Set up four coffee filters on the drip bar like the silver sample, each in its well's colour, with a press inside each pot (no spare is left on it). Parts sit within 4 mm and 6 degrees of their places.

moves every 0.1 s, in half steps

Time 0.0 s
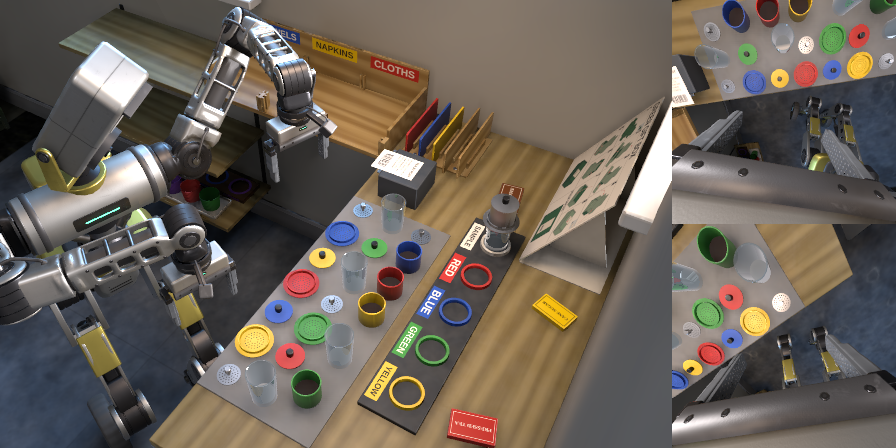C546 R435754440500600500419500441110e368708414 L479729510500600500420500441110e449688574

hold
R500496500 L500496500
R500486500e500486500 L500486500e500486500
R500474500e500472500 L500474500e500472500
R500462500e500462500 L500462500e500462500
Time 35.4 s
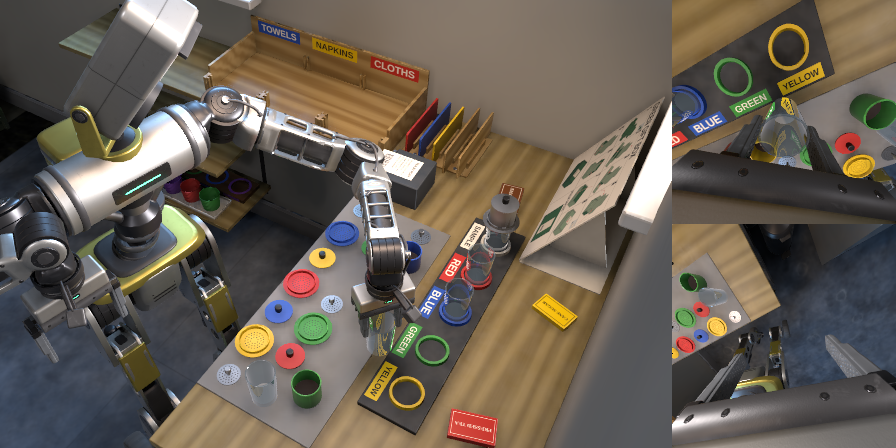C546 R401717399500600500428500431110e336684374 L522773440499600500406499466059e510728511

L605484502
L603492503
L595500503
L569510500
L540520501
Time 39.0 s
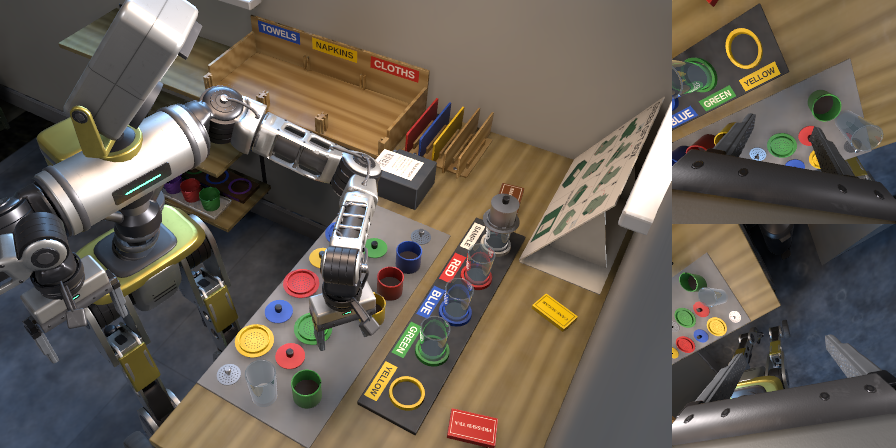C546 R401717399500600500428500431110e336684374 L498766428500600500406501466077e508726498

L396500472e485496456
L396502472e483490451
L396504472e478492448
L396510474
L403514475
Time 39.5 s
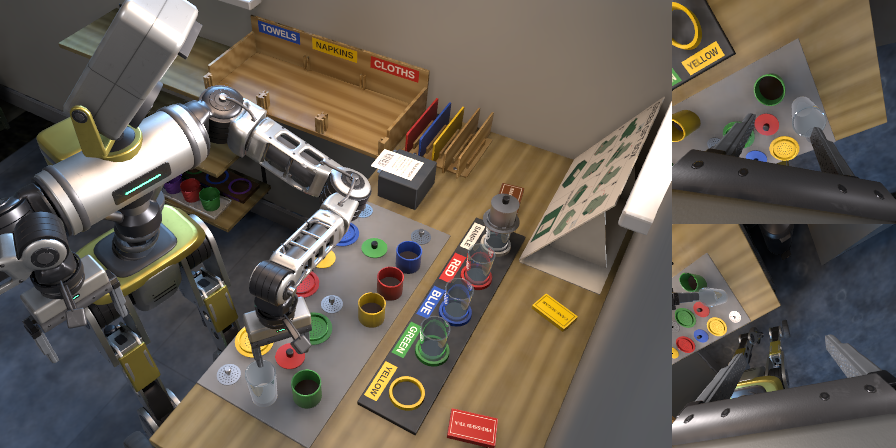C546 R401717399500600500428500431110e336684374 L469768420500600500406500466077e502725484

L428518482
L457522488
L482522495
L496518499
hold
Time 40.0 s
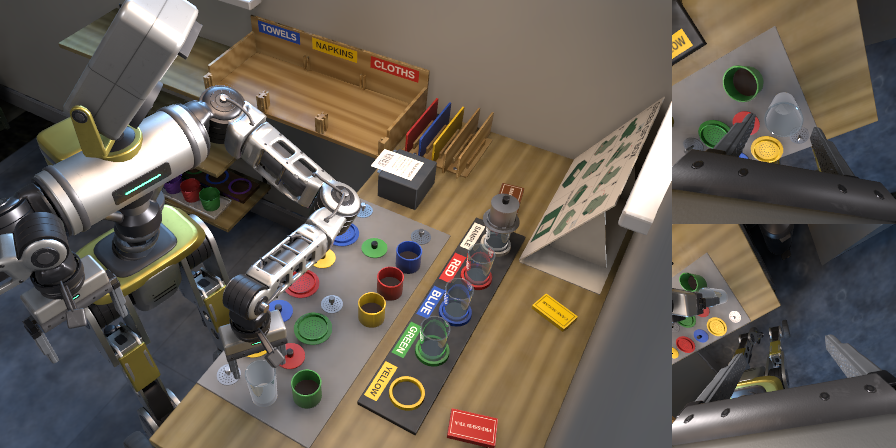C546 R401717399500600500428500431110e336684374 L461773418500600500406500466077e497729479

L500502500
hold
hold
L500514500
L501528502
L501538502
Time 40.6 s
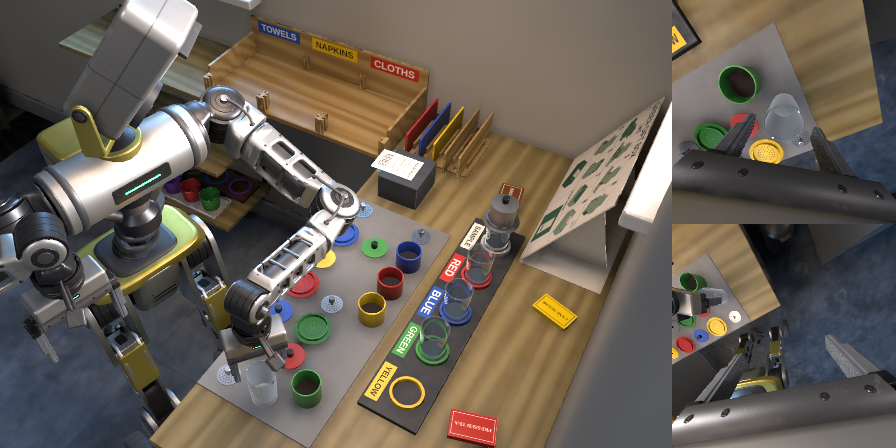C546 R401717399500600500428500431110e336684374 L460777418500600500406500466077e497730479

L502538499
L500532500
L500522500500500500495
L500512500
L500506500
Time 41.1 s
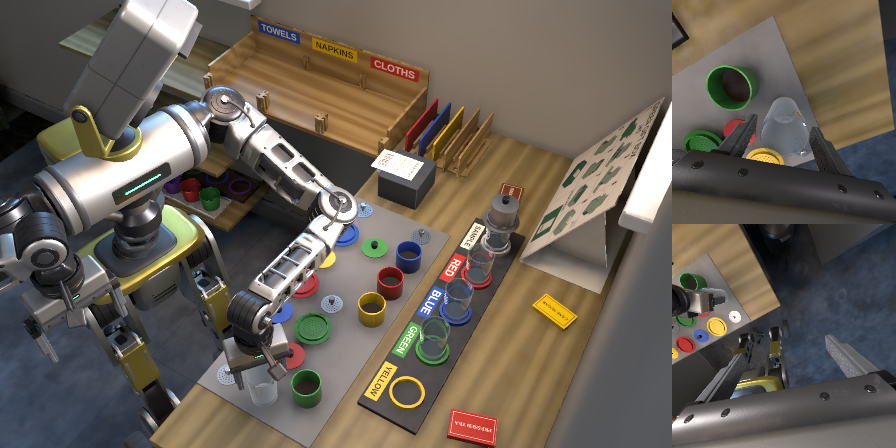C546 R401717399500600500428500431110e336684374 L461784418500600500406500466072e496734480

hold
hold
L500500500500500500481
hold
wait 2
L500496500
